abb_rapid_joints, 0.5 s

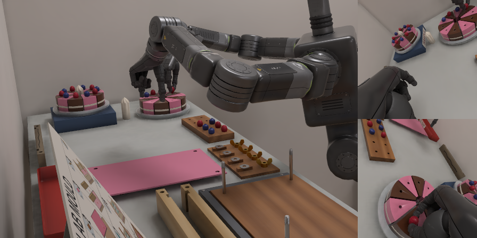R joints 95 33 -67 67 106 -82 -47, 600 -146 940, 0 0 -100, 15 99 0, 6, tips 15 32 124, 16 59 125, 7 45 62, -10 43 56, -22 42 51. L joints 112 63 -79 105 93 -74 15, 516 257 1012, 0 0 -100, -87 49 0, 53, tips 15 -1 124, 15 -93 125, 6 -44 74, -10 -40 66, -21 -39 59. Torso joints 188. Base. Camera -24 1548 1337, 32 -90 -28, -95 -32 -7
T_ROB_R: MoveAbsJ [95.1,33.1,-67.2,67.0,106.2,-82.5,-47.3], vmax, fine, tool0;
T_ROB_R: g_MoveTo 5.5;
T_ROB_R: Set_thumb [15.2,31.7,123.9];
T_ROB_R: Set_index [15.9,59.4,125.3];
T_ROB_R: Set_middle [6.9,45.2,62.2];
T_ROB_R: Set_ring [-10.0,42.6,55.8];
T_ROB_R: Set_little [-21.9,41.9,50.5];
T_ROB_L: MoveAbsJ [111.7,63.2,-78.6,105.2,92.6,-74.2,14.7], vmax, fine, tool0;
T_ROB_L: g_MoveTo 52.5;
T_ROB_L: Set_thumb [15.5,-0.6,124.4];
T_ROB_L: Set_index [14.9,-92.8,125.4];
T_ROB_L: Set_middle [6.3,-43.6,74.2];
T_ROB_L: Set_ring [-9.9,-40.3,65.9];
T_ROB_L: Set_little [-21.5,-38.8,59.4];
Set_torso [188.0];
Set_base [0.0,0.0,0.0];

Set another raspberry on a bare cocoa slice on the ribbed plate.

T_ROB_R: MoveAbsJ [94.5,33.3,-67.3,67.4,106.0,-82.0,-47.3], vmax, fine, tool0;
T_ROB_R: g_MoveTo 0.0;
T_ROB_R: Set_thumb [16.1,42.1,121.0];
T_ROB_R: Set_index [17.2,49.4,121.3];
T_ROB_R: Set_middle [6.9,45.2,62.1];
T_ROB_R: Set_ring [-10.5,42.2,56.6];
T_ROB_R: Set_little [-21.5,41.9,50.4];
T_ROB_L: g_MoveTo 52.8;
T_ROB_L: Set_thumb [15.4,-0.1,124.3];
T_ROB_L: Set_index [14.9,-92.9,125.4];
T_ROB_L: Set_middle [6.3,-43.7,73.7];
T_ROB_L: Set_ring [-9.9,-40.2,65.4];
T_ROB_L: Set_little [-21.2,-38.8,59.5];
Set_base [-0.1,0.0,0.0];
